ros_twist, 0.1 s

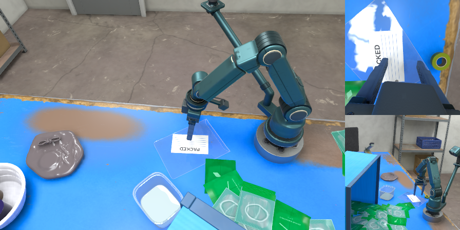R 224 -183 42, 9 -8 -99, -68 -73 0, 58. Camera 480 245 760, -25 -57 -79, -87 49 -7

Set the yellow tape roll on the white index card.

twist: {linear: {x: -0.104, y: -0.119, z: -0.005}, angular: {x: 0.19, y: 0.12, z: -0.64}}
gripper: {position: 0.058}
